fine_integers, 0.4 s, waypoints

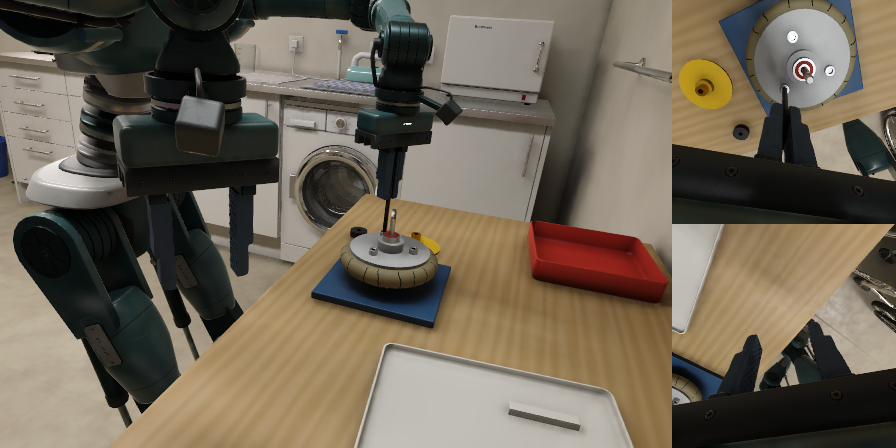R 307 -410 182, 0 0 -100, -77 -64 1, 49. L 436 -40 145, -1 -1 -100, -70 -71 1, 5. Base. Camera 463 -737 371, -14 91 -38, 98 17 6
30698,-41025,18237,28373,-13386,-43,4866,43609,-4002,14520,28962,-11931,-49,533,0,0,0

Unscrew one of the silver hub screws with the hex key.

30694,-41026,18238,28373,-13387,-44,4866,43456,-4253,14520,31250,-1639,-105,3,6,-1,-3
